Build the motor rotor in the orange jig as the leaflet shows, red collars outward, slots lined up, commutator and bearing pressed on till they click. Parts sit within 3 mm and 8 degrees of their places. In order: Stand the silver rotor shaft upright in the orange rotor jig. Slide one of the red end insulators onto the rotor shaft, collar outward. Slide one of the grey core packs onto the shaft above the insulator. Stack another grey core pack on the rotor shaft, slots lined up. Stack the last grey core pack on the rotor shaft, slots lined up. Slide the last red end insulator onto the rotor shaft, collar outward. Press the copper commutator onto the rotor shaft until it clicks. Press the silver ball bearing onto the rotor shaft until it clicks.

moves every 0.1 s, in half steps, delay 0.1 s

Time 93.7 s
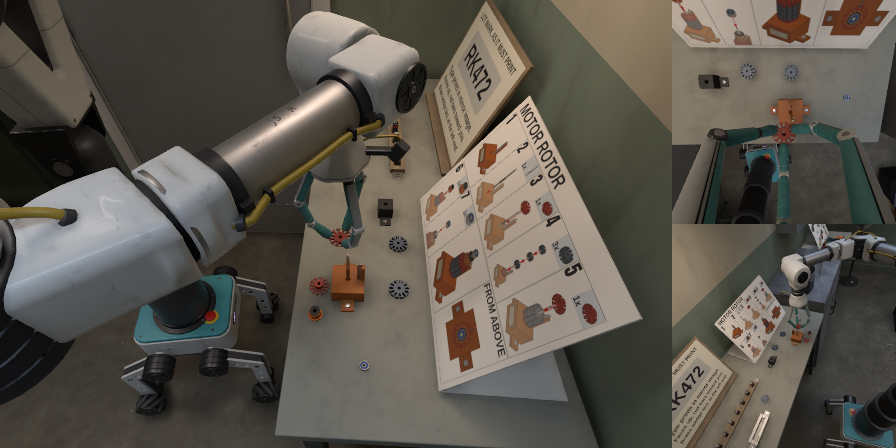C549 R497615348501600500445501416025t500482698i517509698m483509699e444543277

R493498488498498501500
hold
hold
hold
hold
hold
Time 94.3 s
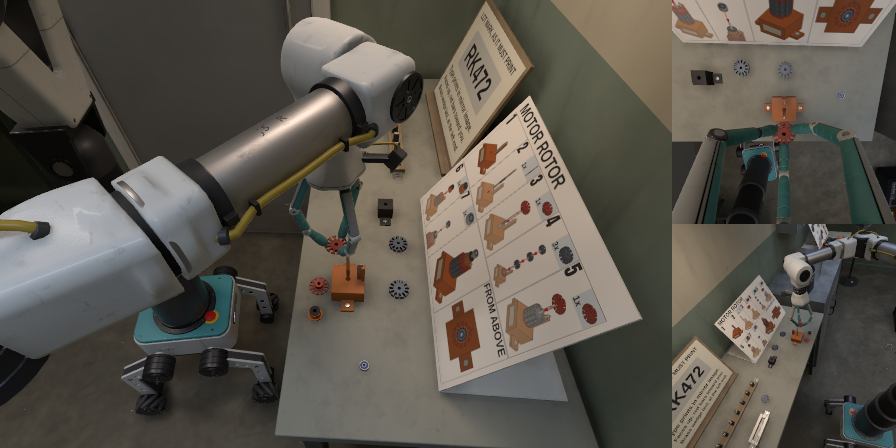C549 R496615345500600500446500416025t500482698i517509698m483509699e441542275

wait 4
R510502502
R521506501
R526510500
R524512501
R516512500502500499500
R506514501
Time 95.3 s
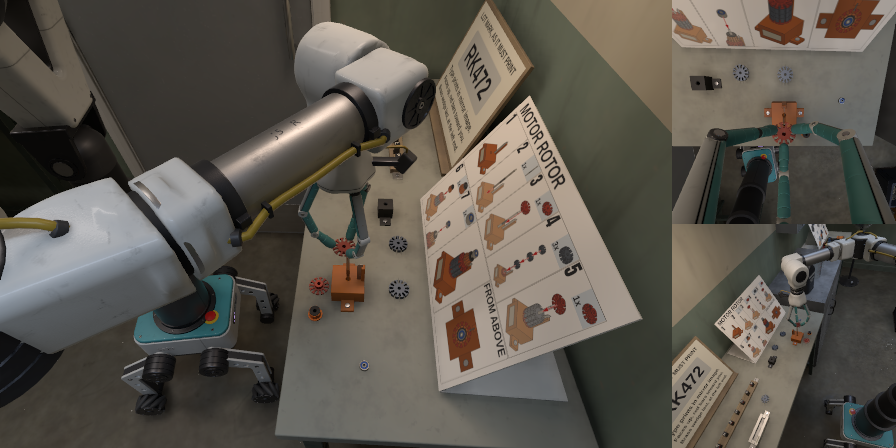C549 R499616344500600500446500416025t500482698i517509698m483509699e443543276

R501516502
R498516501
R497518503
R497522503
R497536503
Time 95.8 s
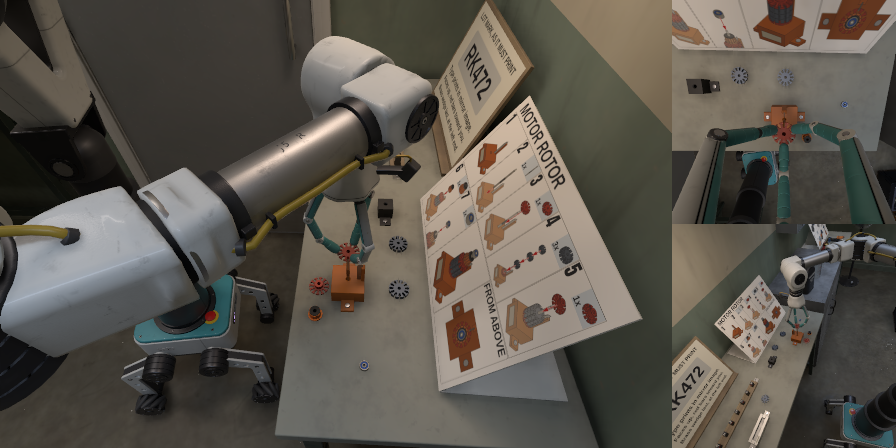C549 R501620344500600501446501416025t500482698i517509698m483509699e443544277

R497546503
R498548501
R498540501
R498534501
R497534503
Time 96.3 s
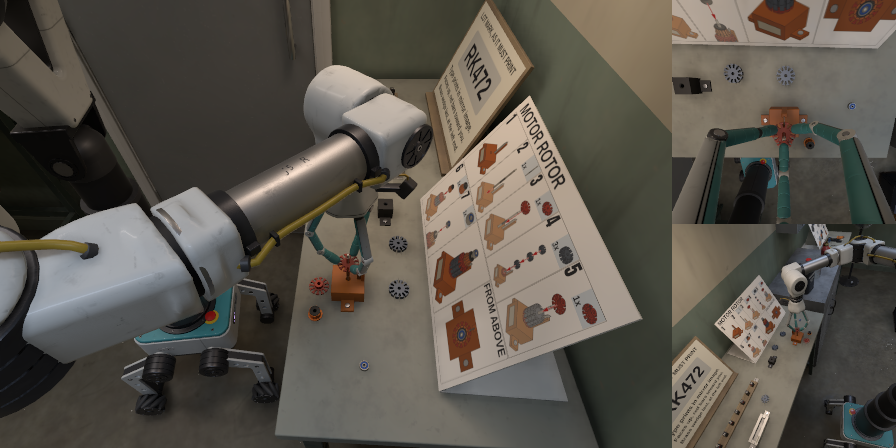C549 R501628344500600501447500416025t500482698i517509698m483509699e443547277

R497538503
R497540503
R498532501
R497524503
hold
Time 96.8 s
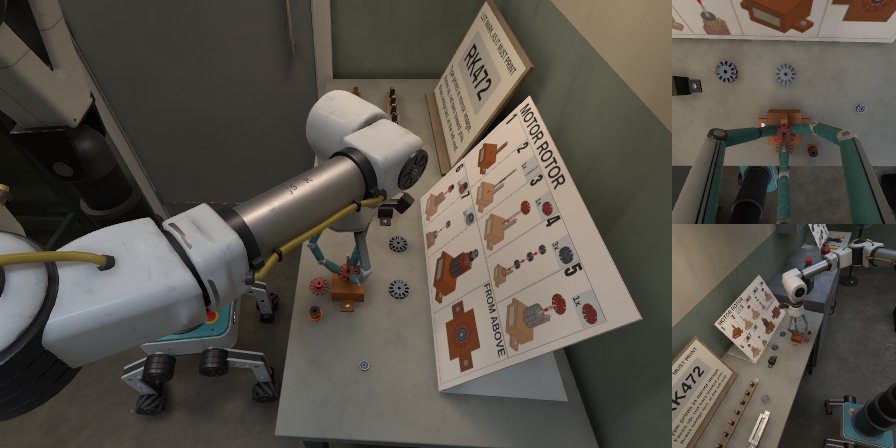C549 R501634344500600501446500416025t500482698i517509698m483509699e443550278

R497506503
hold
hold
hold
R498494501
R498490501t500503499i493496498m507496498
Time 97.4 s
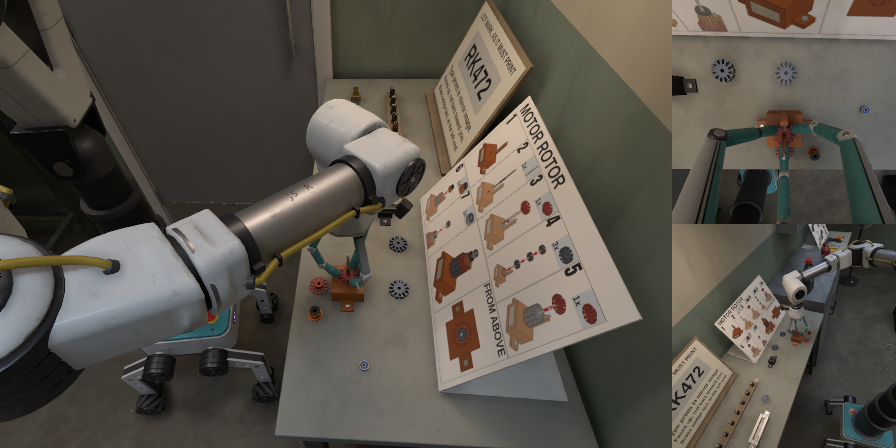C549 R501637344500600501446501416025t500482698i517510698m483510699e443551278

R498478501500504500500t500494500i503502500m497502500
R498464501500510500500t500487501i509506501m490506501
R497436503500522500500t500486501i511507501m489507501
R500412503500530500500t500492501
R514402501498538501500i503502500
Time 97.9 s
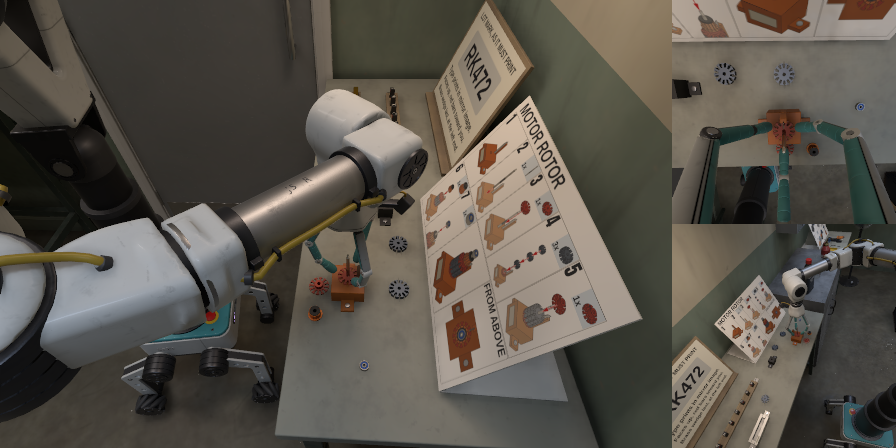C549 R501633344500600501443501418044t500471699i524514699m475514699e442549278

R536408499498544501500
R567436497498546501500
R596464494500548500500
R607496493500546500500e549498551
R606520494499542498500
